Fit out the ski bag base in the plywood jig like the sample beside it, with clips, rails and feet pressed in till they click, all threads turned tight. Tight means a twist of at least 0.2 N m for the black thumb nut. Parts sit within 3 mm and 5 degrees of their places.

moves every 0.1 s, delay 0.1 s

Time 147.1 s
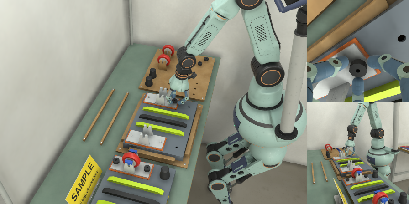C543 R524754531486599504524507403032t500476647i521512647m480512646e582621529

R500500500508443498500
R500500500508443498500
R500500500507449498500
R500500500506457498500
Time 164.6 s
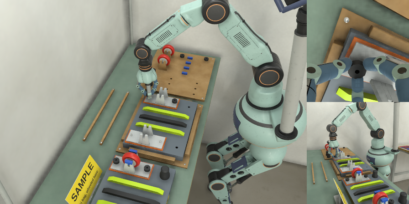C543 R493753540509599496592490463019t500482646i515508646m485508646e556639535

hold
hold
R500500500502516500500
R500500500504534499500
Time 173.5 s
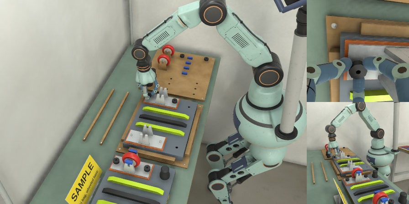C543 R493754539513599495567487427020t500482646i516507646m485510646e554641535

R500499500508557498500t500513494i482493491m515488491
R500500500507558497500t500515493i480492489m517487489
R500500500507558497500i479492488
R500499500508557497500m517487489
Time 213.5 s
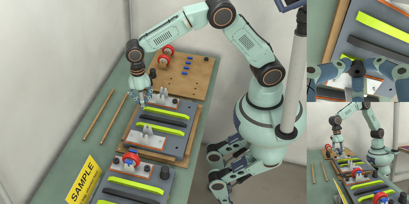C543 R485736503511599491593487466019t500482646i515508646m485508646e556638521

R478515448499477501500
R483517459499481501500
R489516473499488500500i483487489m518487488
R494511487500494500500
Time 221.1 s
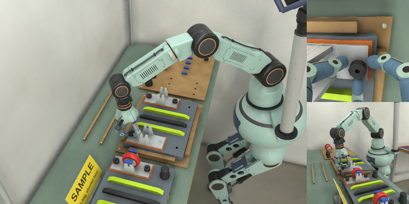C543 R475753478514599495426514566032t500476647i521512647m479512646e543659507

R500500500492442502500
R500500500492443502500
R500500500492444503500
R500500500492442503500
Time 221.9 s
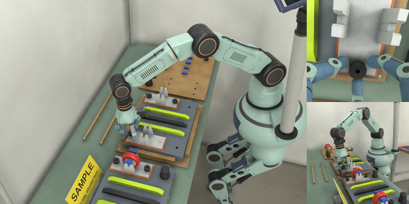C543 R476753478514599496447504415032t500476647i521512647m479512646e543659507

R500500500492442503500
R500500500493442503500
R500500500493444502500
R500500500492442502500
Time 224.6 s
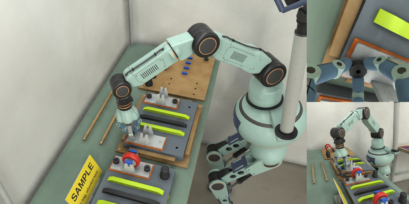C543 R475753478513599495588486454020t500482646i516508647m485509646e543658507

R499500500507557498500t500514493i479490488m516489490
R499500500507557497500t500516492i477490486m517488489
R499499500507558497500
R500499501507557497500m516488490
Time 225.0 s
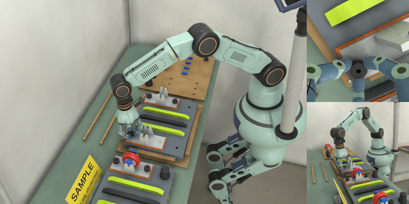C543 R475753478512599495521492403019t500482646i516507647m486509645e543658507

R500499501508557497500
R500499501508558497500
R500499501507558498500
R500499501507557498500i476491486m515488491
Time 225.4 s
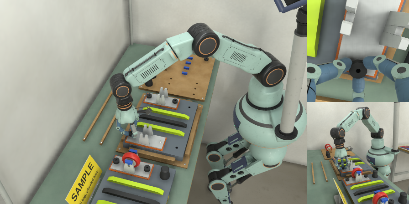C543 R475753478512599495439503421019t500482646i517507647m487509645e543658507

R500499501507557497500
R500499501507558497500i476492487m514487491
R501499501508558497500
R501499501508557497500
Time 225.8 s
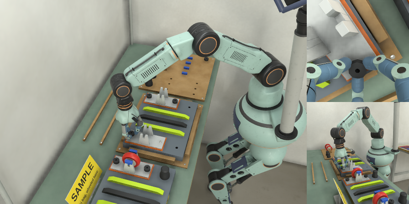C543 R475753478512599495401511496019t500481647i516507646m486508645e543657507

R501499501507557497500
R501499501507557497500m517491491
R501499501507558497500i480489488
R502499501507557497500i481488489m519493490
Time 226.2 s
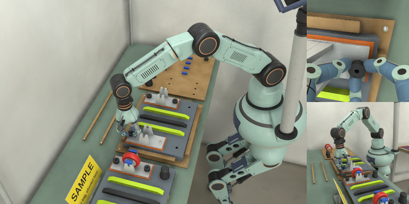C543 R475753478512599496434511574019t500481647i513510646m483505646e543658507

R502499501507557497500
R501499500507557497500t500517491i482488489m520494489
R501499500507557497500
R501499500507557497500
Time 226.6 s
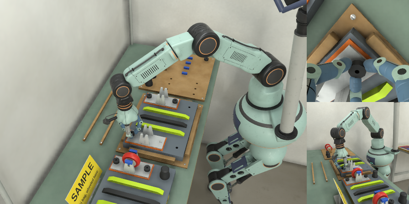C543 R475753478512599495514503599019t500482646i513510646m483506646e543658507

R501499500507556498500i482487489m521493489
R501499500506547498500
R501499500505537498500
R500499500503521498500
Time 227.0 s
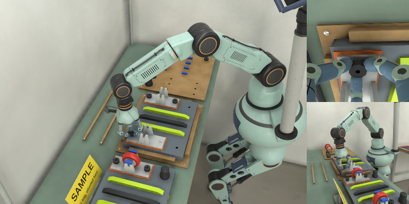C543 R475753478512599495578493562019t500482646i514510646m484507646e543658507

R500499500501507499500t500516492i481486488
hold
Rt500511496i487489493m515496493
Rt500511495
Ri487488492
Rm516496492
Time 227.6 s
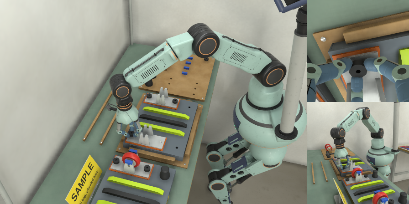C543 R475753478513599496585491552019t500482646i515510647m484508646e543658507

R501499501
hold
Rt500512494i485488491m517496491
Rt500514493i483487490m519495490
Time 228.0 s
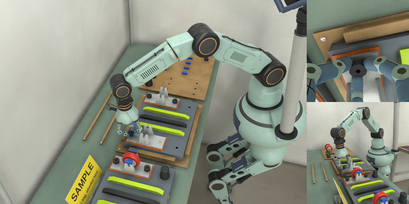C543 R476753478513599496585491552019t500482646i515509647m484508646e543658507

Rt500515492i482486488m521493488
Rt500508497i490492495m511497495
Rt500499500i500500501m499500500
Rt500498500i502501500m498501500
Rt500496500i504502500m497502500
Rt500497500m497503500
Ri503502500
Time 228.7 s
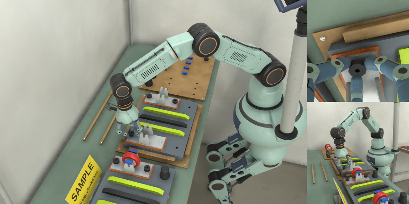C543 R476753478513599496585491552025t500479647i517510647m482509647e543658507

Ri503501500
Rm499501500
R500500499499491500500
R500500500497475501500t500499500
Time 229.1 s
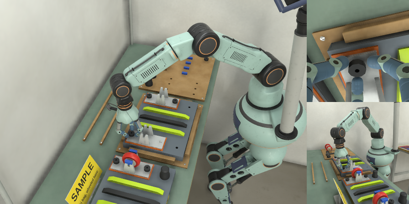C543 R476753478513599495584491553031t500477647i521512647m479511647e543658507

R500500500494460502500m500501500
R500500500493450502500
R500500500493445502500
R500500500493443502500
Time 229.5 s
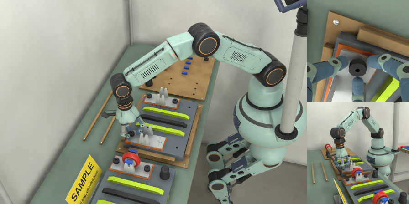C543 R476753478513599495536500593032t500476647i521512647m479512647e543658507

R500500500492442502500
R500500500492443502500
R500500501492443502500
R500500500493443502500
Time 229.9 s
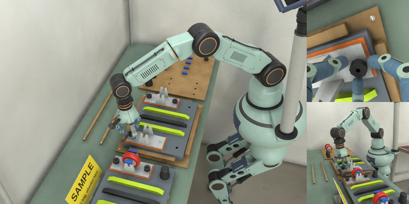C543 R476753478513599495452511587032t500476647i521512647m479512647e543658507

R500500500493443502500
R500500500492443502500
R500500500492442502500
R500500500493443502500
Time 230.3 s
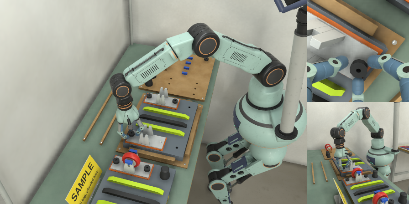C543 R476753478513599495403514519032t500476647i521512647m479512647e543658507

R500500500493443502500
R500500500492443502500
R500500500492443502500
R500500500492443502500
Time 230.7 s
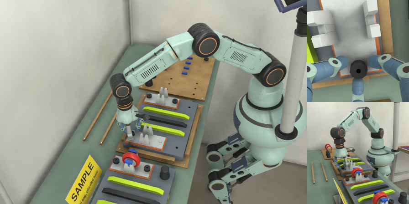C543 R476753478513599495422507437032t500476647i521512647m479512647e543658507

R500500500492442502500
R500500500493443502500
R500500500493442503500
R500500500492443503500
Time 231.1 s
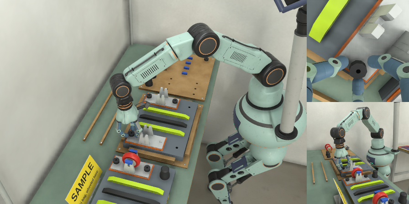C543 R476753478513599496498496400032t500476647i521512647m479512647e543658507

R500500500492443502500
R500500500493443502500
R500500500493442502500
R500500500492443502500
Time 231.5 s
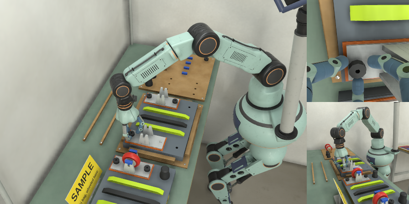C543 R476753478513599495575487435032t500476647i521512647m479512647e543658507

R500500500493449502500
R500500500494458502500
R500500500496471501500
R500500500498486501500
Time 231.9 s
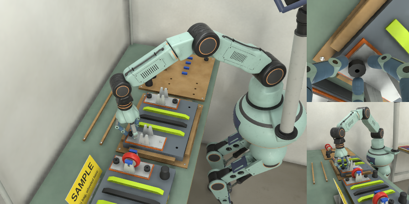C543 R476753478513599495599487500032t500476647i521512647m479512647e543658507

hold
R500500500
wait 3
R500501500
hold
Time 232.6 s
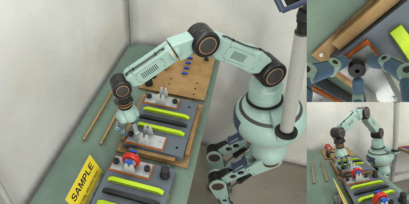C543 R476753478513599495599487507032t500476647i521512647m479512647e543658507

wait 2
Rt500505500i494497500m505497500
hold
Rt500505500i494497499m505497500
Rt500505500i494497499m505497500
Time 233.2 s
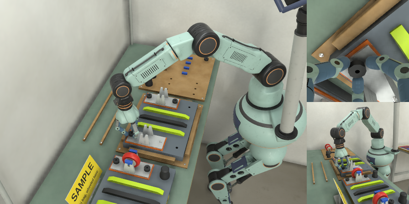C543 R476753478513599495599487507025t500480647i517510647m483510647e543658507

Rt500502499i498498499m502499499
Rt500507497i491494495m510494495
Rt500513493i483490490m517490489
Rt500517492i479488487m521488487
R500500500501509499500t500516492
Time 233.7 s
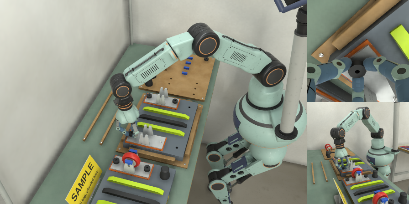C543 R476754478513599495599487507019t500482646i514509646m485509646e543658507

R500499500503525499500i481488488m519488488
R500499500505540498500m519487488
R500499500507550497500
R500499500508556497500
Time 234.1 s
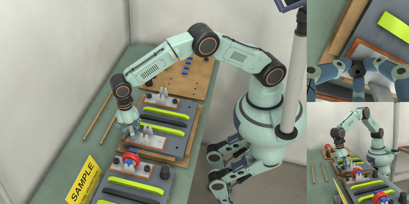C543 R476754478513599495592486463019t500482646i514508646m486510646e543658507

R500499499508557498500
R500499500507557498500
R500499500507557497500i479489487m517487489
R500499500508558497500
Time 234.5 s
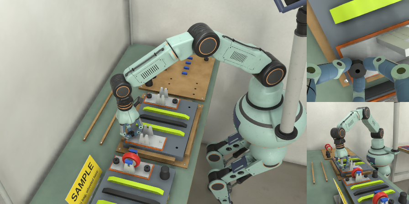C543 R476754477513599494531491405019t500482646i515508647m487510646e543658507

R500499500508557497500
R500499500507558497500m515486490
R500499501507558497500
R500499501508558497500
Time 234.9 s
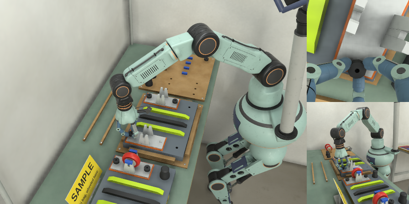C543 R475754477512599494448502415019t500481647i515508647m487509645e543658507

R500499500508558497500
R500499500507558497500
R501499501507558497500
R501499501507557497500t500518490i480490488m515488491
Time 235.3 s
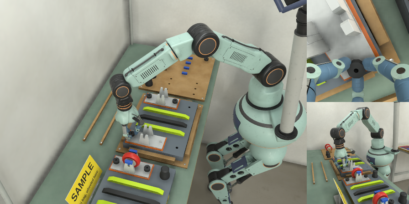C543 R475754478512599495402511485018t500481647i514507646m486508645e543658507

R501499501508557497500
R500499500508557497500
R500499500507557497500
R501499500507558497500i482490489
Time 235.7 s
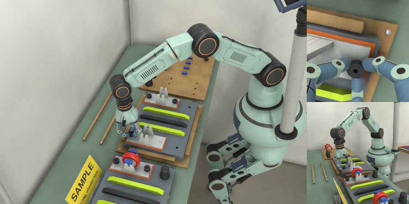C543 R475754478512599496426512567018t500480647i513508645m485507646e543658507

R501499500507557498500
R500499500507557498500
R500499500507558497500i484489490m517488489
R500499500507557497500
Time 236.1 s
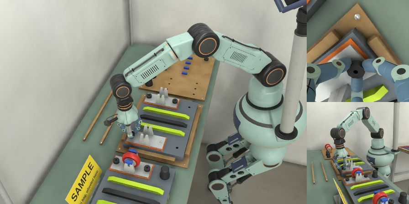C543 R475754478512599495504504600019t500481646i513508645m484508646e543658507

R500499500507556498500
R500499500507552498500
R500499500506544498500
R500499500504529498500
